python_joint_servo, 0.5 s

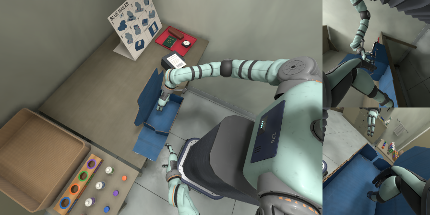R joints 44 32 -42 86 93 -77 -20, 480 -67 804, -1 0 -100, 15 99 0, 21, tips 13 22 104, 17 57 105, 3 56 105. L joints -11 40 -18 128 68 -43 -47, 344 165 818, 51 -16 -85, -26 91 -33, 81, tips 12 10 103, 18 -85 105, 3 -89 105. Torso joints 259. Base. Camera 354 274 1574, 16 -40 -91, -89 -46 5
right.servo_j([0.760, 0.550, -0.726, 1.498, 1.622, -1.336, -0.347])
right.gripper.move(0.021)
right.move_thumb(0.013, 0.022, 0.104)
right.move_index(0.017, 0.057, 0.105)
right.move_middle(0.003, 0.056, 0.105)
left.servo_j([-0.186, 0.703, -0.315, 2.232, 1.180, -0.754, -0.818])
left.gripper.move(0.081)
left.move_thumb(0.012, 0.010, 0.103)
left.move_index(0.018, -0.085, 0.105)
left.move_middle(0.003, -0.089, 0.105)
torso.move(0.259)
base.move(0.000, 0.000, 0.000)

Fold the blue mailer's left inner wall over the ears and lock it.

right.servo_j([0.714, 0.482, -0.733, 1.356, 1.571, -1.247, -0.508])
left.servo_j([-0.270, 0.808, -0.287, 2.098, 1.662, -0.609, -0.996])
left.move_thumb(0.012, 0.011, 0.103)
left.move_index(0.018, -0.089, 0.104)
left.move_middle(0.003, -0.090, 0.105)
